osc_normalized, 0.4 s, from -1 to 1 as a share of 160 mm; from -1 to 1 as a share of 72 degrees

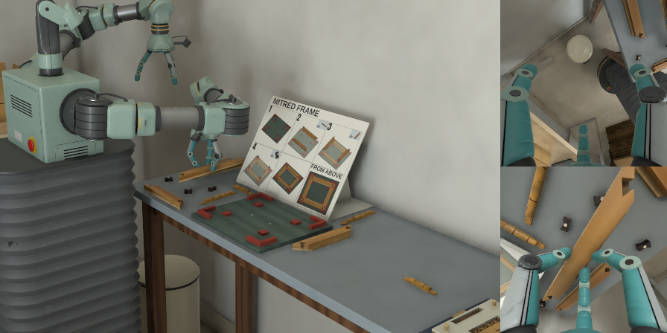R 483 -75 68, 1 0 -100, -12 99 0, 31, tips 0 -30 147, 18 12 145, -16 11 146. L 521 244 291, 0 0 -100, 0 -100 0, 142, tips 0 82 147, 71 -41 147, -71 -41 147. Base. Camera -767 -1906 816, 58 75 -32, 79 -61 1

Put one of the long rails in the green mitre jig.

[-0.347, -0.418, 0.007, -0.001, 0.001, 0.476, 0.77, 0.000, 0.000, 0.000, 0.008, -0.004, 0.005, -0.005, -0.003, 0.006, -0.003, -0.005, 0.002, 0.000, 0.000, 0.000, -1.00, 0.000, 0.000, 0.000, 0.000, 0.000, 0.000, 0.000, 0.000, 0.000, 0.000, 0.000, 0.000]
